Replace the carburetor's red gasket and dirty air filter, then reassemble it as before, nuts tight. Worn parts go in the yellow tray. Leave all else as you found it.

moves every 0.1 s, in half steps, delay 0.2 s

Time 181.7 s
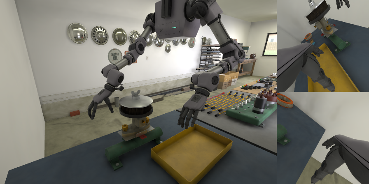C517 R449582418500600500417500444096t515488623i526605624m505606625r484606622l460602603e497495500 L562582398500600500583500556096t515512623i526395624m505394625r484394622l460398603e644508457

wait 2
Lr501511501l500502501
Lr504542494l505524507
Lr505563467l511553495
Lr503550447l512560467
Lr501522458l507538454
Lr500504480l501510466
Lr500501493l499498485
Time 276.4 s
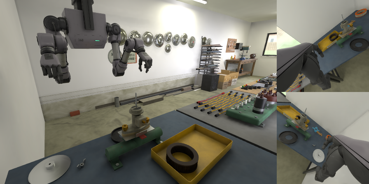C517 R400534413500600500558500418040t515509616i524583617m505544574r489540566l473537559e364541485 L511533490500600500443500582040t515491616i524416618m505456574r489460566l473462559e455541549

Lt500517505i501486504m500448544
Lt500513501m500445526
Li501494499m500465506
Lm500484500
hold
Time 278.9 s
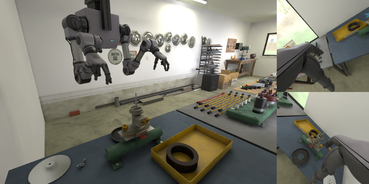C517 R456533420500600500575500434096t515488623i526605624m505606625r489540566l473537559e402541481 L546533520500600500425500566096t515512623i526395624m505394625r489460566l473462559e477541563

hold
hold
hold
hold
hold
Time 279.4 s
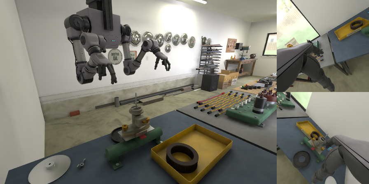C517 R459533420500600500576500435096t515488623i526605624m505606625r489540566l473537559e406541481 L547533523500600500424500565096t515512623i526395624m505394625r489460566l473462559e479541565

R503506485t500507501i500497501m500497500
R507514465502502499500t500511501i499494501m500494500
R515524437505506496500t500513501i499491501m500491500
R524534418506510492500t500512500i499490500m500490500
R535540409508510491500t500507500i499490500m500489500
R543542412508510491500t500506500i499490500m500489500
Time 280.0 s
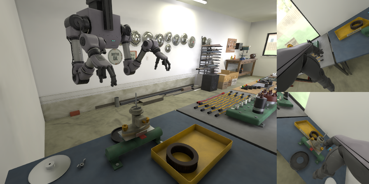C517 R461536413501600502575501434086t515499624i525598626m505600625r489540566l473537559e400540473 L547533523500600500424500565096t515512623i526395624m505394625r489460566l473462559e479541565

R552546416506510492500t500509500i500499500m500498500
R557550419505510490500t501524498i500493500m500493499r500500498l500500498
R561556426505510490500t500501500i500499500m500498500r500500501l500500501
R561562436505510490500t500494500i500497499m500496500r500500501l500500501
R551562456505510493500t500490501i500498500m500498501l500500501
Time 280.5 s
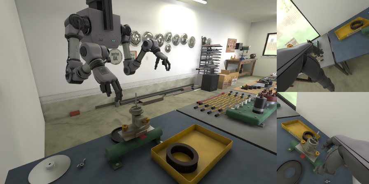C517 R473548391508599509569501427058t515516624i524588626m505588625r489540565l473537559e401535457 L547533523500600500424500565096t515512623i526395624m505394625r489460566l473462559e479541565

R536562471503508495500t500495500i500499500m500499500
R519556486502504496500
R509550495500502497500
R503536500
R501526502
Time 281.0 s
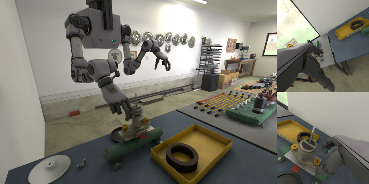C517 R484564380515598513564501423059t515510624i524584626m505584625r489540566l473537560e411533454 L547533523500600500424500565096t515512623i526395624m505394625r489460566l473462559e479541565

R500514500
hold
hold
hold
hold
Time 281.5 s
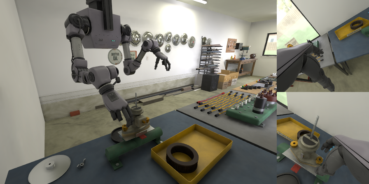C517 R484570379515598513563500422060t515509624i524584626m505584625r489540566l473537560e411533455 L547533523500600500424500565096t515512623i526395624m505394625r489460566l473462559e479541565

R506504495
R512510490
R517520486
R514530488
R509532495
R503526497
R505512493
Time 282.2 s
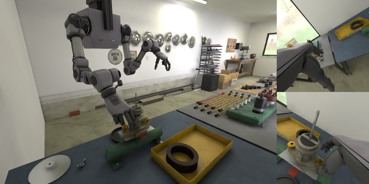C517 R487574377515598513563500423060t515509624i524584626m505584625r489540566l473537560e415532454 L547533523500600500424500565096t515512623i526395624m505394625r489460566l473462559e479541565

R505504485
R501498473
R491500462
R500498457
R521496463t498508500
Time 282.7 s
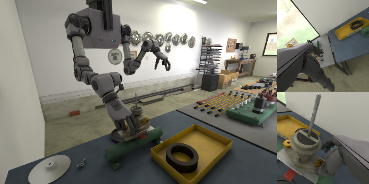C517 R488578374515598513563500423064t516506624i524584626m505584625r489540566l473537560e417530452 L547533523500600500424500565096t515512623i526395624m505394625r489460566l473462559e479541565

R538496483t499511501
R545496506t503512501
R535498528t506510501
R518502545t508504500
R490506543t506498500
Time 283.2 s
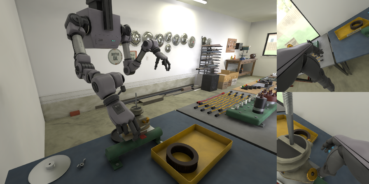C517 R492577367515598512564500423058t509511624i524584626m505584625r489540566l473537560e423525446 L547533522500600500424500565096t515512623i526395624m505394625r489460566l473462559e479541565

R469504529t503496500
R460500503t501494500
R463500482t498493500
R477498464t495494500
R495498454t493498500
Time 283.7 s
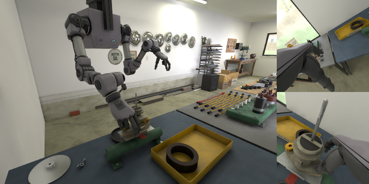C517 R490577375516598513563500422055t521515624i524584626m505584625r489540566l473537560e418530453 L547533523500600500424500565096t515512623i526395624m505394625r489460566l473462559e479541565

R520496462t493505500
R539494477t495510500
R545494503t500512500
R538496525t505511501
R520500541t510510501
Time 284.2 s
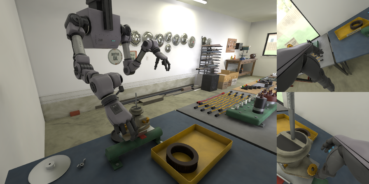C517 R490578368515598513563501423067t509502624i524584626m505584625r489540566l473537560e421526447 L547534522500600500424500565096t515512623i526395624m505394625r489460566l473462559e479541565

R502502548t515503502
R475508535t511494501
R457508511t506490501
R462502483t500489500
R474502467t496490500
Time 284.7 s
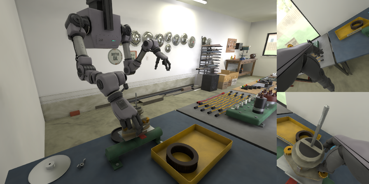C517 R493577375516598513564500423049t519520624i524584626m505584625r489540566l473537560e421530452 L547533523500600500424500565096t515512623i526395624m505394625r489460566l473462559e479541565

R496498456t496495500
R517496459t495502500
R537494476t494509500
R547494496t493516500
R545496522t500519500
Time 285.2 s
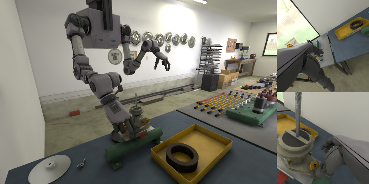C517 R488578369514598514563502423075t520495624i524584626m505584625r489540566l473537560e419527447 L547534523500600500424500565096t515512623i526395624m505394625r489460566l473462559e479541565

R528498542t508517500
R504502547t515511501
R482504540t515498502
R461508513t508490502
R457506487t503487502
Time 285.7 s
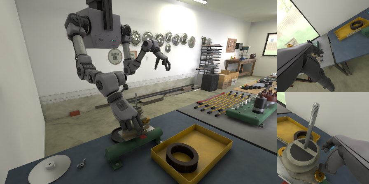C517 R494576373515598512564499423046t511524622i524584626m505584625r489540566l473537560e422528451 L547533522500600500424500565096t515512623i526395624m505394625r489460566l473462559e479541565

R473504465t497486501
R488502455t494487501
R509500458t488492500
R524498469t484501501
R526496491t481509501
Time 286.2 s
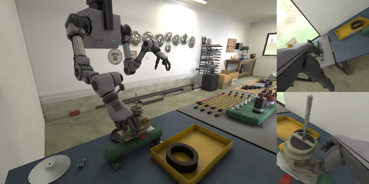C517 R490577372516598514563501422066t532503624i524584626m505584625r489540566l473537560e419528449 L548533523500600500424500565096t515512623i526395624m505394625r489460566l473462559e479541566

R520498511t481512501
R501502528t484510500
R485504534t485509499
R467504523
R454506508t491497499
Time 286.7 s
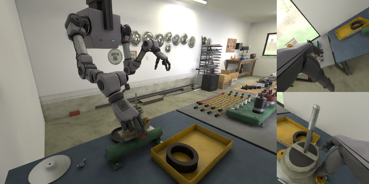C517 R495576372516598513562500422060t517510624i524584626m505584625r489540566l473537560e424527450 L547533522500600500424500565096t515512623i526395624m505394625r489460566l473462559e479541565

R453506482t491491500
R462506462t489487499
R480502449t485488499
R501500449t482497498
R533492471t490506499
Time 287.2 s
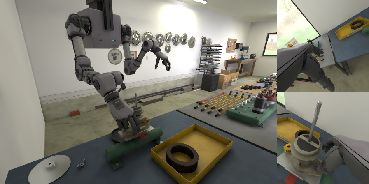C517 R490577374517598514562501422061t522508625i524584626m505584625r489540566l473537560e418530451 L548533523500600500424500565096t515512623i526395624m505394625r489460566l473462559e479541565

R544498505t504504501
R525502529t509504501
R511502541t511503502
R495504546t512498501
R473508539t512490501
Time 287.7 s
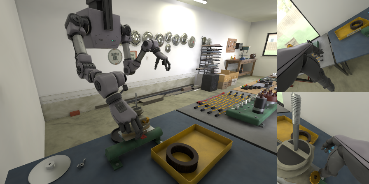C517 R494576369515598512563500423057t503512623i524584626m505584625r489540566l473537560e424526447 L547533522500600500424500565096t515512623i526395624m505394625r489460566l473462559e479541565

R455510512t508487501
R454506484t503488500
R477498464t499493500
R497498457
R520496465t497503500
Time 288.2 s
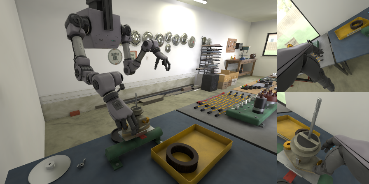C517 R488577374515598513563500422063t523506625i524584626m505584625r489540566l473537560e417530452 L547533523500600500424500565096t515512623i526395624m505394625r489460566l473462559e479541565

R536494477t496510501
R547494499t496516501
R545496522t502519501
R528500542t509520501
R505504551t514515501
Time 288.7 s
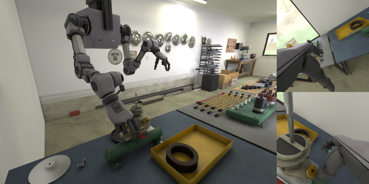C517 R491576367514598513564501423073t507496623i524584626m505584625r489540566l473537560e422526446 L546534522500600500424500565096t515512623i526395624m505394625r489460566l473462559e479541565

R480508541t516502500
R456508519500504503500t508495500
R456500514489502512500t504493500
R466498524481500521500t498493501
R481500524487500516500t496495501
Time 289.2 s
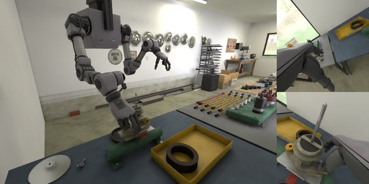C517 R490576376515598513563500423051t522519623i524584626m505584625r489540566l473537560e419530453 L547533523500600500424500565096t515512623i526395624m505394625r489460566l473462559e479541565

Rt495496501
R499498498t495497500
hold
hold
hold
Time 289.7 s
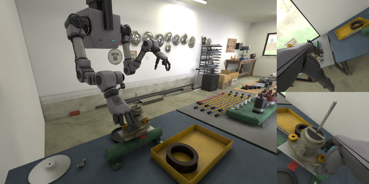C517 R485576379505600504563500422060t517510624i524584626m505584625r489540566l473537560e417534459 L547533523500600500424500565096t515512623i526395624m505394625r489460566l473462559e479541565

hold
R497500500
hold
R500500500
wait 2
Rt500504500i500497500m500497500
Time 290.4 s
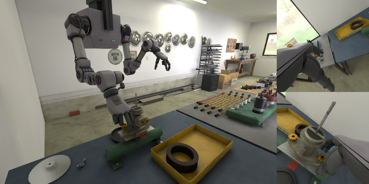C517 R485576379505600504563500423060t515509624i524584626m505584625r489540566l473537560e417534459 L547533523500600500424500565096t515512623i526395624m505394625r489460566l473462559e479541565

Rt500506500i500496500m500495500
Ri500495500m500495500
Rt500505500i500495500m500495500
Rt500504500i500495500m500495500
Rt500504500i500495500m500495500
Rt500504500i499495500m500495500
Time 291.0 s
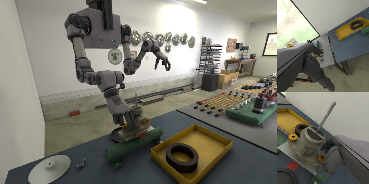C517 R485576379505600504563500423049t515515624i523579626m505579625r489540566l473537560e417534459 L547533523500600500424500565096t515512623i526395624m505394625r489460566l473462559e479541565

Rt500504500i499494500m500495500
Rt500504500i499494500m500495500
Rt500504500i499494500m500495500
Rt500504500i499494500m500495500
Rt500504500i499494500m500495500
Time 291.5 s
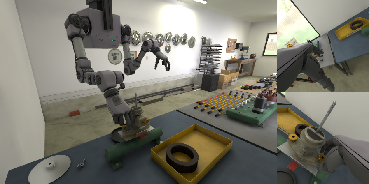C517 R485576379505600504563500423035t515521624i523570626m505571625r489540566l473537560e417534459 L547533523500600500424500565096t515512623i526395624m505394625r489460566l473462559e479541565

Rt500504500i499494500m500495500
Rt500504500i499494500m500495500
Rt500504500i500498499m500495500
Rt500499500i500499499m500495500
Rt500508498i499493498m500497498r500500499l500500499
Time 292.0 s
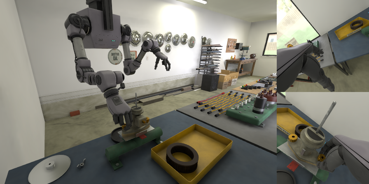C517 R485576379505600504563500423022t515526624i522562626m505563625r489540566l473537560e417534459 L547533523500600500424500565096t515512623i526395624m505394625r489460566l473462559e479541565

Rt501516496i499489497m500494497r500500497l500500497
hold
Rt502516496i499490497m500493497r500500497l500500497
Rr500500497l500500498
Ri499489497r500500497l500500498
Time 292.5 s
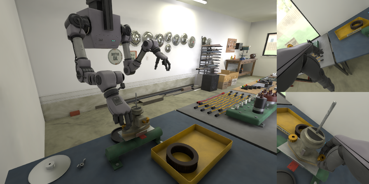C517 R485576379505600504563500423019t515527624i522561626m505561625r489540564l473537557e417534459 L547533523500600500424500565096t515512623i526395624m505394625r489460566l473462559e479541565

Rt502516496r500500497l500500498
Rr500501497l500501498
Rt502517495m500492496l500501498
R498492501t502518495r500501498l500501498
R498480501i499488496r500501498
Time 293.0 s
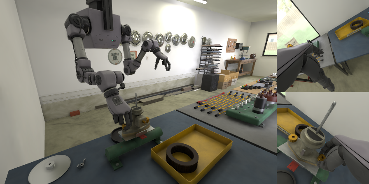C517 R485576379505600504563500423019t515527624i522561626m505561625r489540559l473538554e417534459 L547533523500600500424500565096t515512623i526395624m505394625r489460566l473462559e479541565

R489472499t502519494m500491496l500501499
R473470499498498501500t502520494i499487495m500490496r500501499l500501499
R448484500t502521493i499487495r500501499
R425506502500496500500t503521493l500501499
R410528503502496499500
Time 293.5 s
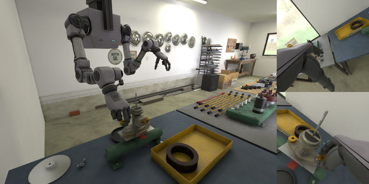C517 R482571379505600504564500423019t515528624i522561626m505561625r488542557l472539552e414534458 L547533523500600500424500565096t515512623i526395624m505394625r489460566l473462559e479541565

R409542505502496499500
R416554507500496500500
R426564509500496500500
R434574512500496500500
R442580513500496500500
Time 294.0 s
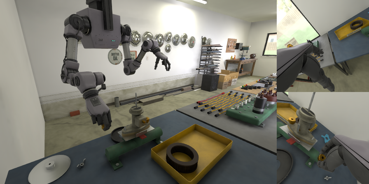C517 R461579380505600504566500425018t515528624i522560626m505561625r488543556l472540551e390536459 L547533523500600500424500565096t515512623i526395624m505394625r489460566l473462559e479541565

R454580511500496500500
R467576510500496500500
R478566508
R491552505
R498540501
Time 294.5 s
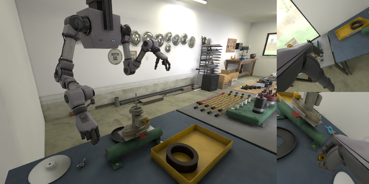C517 R446599383504600504569500428018t515528624i522560626m505561625r488543556l472540551e380536462 L547533523500600500424500565096t515512623i526395624m505394625r489460566l473462559e479541565

R502532499
R500522500
R501510502
hold
hold
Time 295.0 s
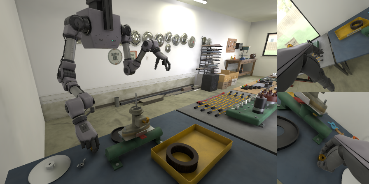C517 R445610384504600504569500428018t515528624i522560626m505561625r488543556l472540551e384537463 L547533523500600500424500565096t515512623i526395624m505394625r489460566l473462559e479541565

hold
Rt502511497i499494498m500495498
Rt500499500i500499500m500499500
Ri500501500m500501500
hold
Rt500501500i500501500m500501500
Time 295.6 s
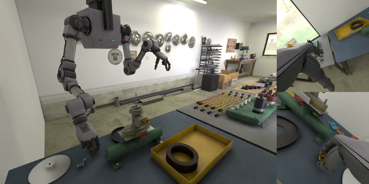C517 R445610384504600504569500428021t515525624i522561626m505561625r488543556l472540551e384537463 L547533523500600500424500565096t515512623i526395624m505394625r489460566l473462559e479541565

Rt500500499i500501500m500501500
Rt500496500i501505500m500506500
Rt500492500i501512499m500510500r500498505l500499504
Rt500494500i501510499r500499505l501497505
Rt500498500i501505500m500504500r500499505l501498506
Rt500502500r500499505l500499505
Rr500499505
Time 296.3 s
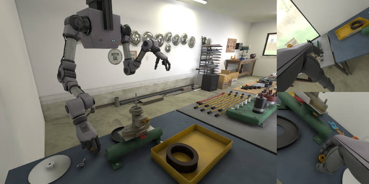C517 R445610384504600504569500428038t515519624i523572625m505571625r488541560l473539554e384537463 L547533523500600500424500565096t515512623i526395624m505394625r489460566l473462559e479541565

Rl500500502
hold
hold
R500498500
R500490500
R499478498
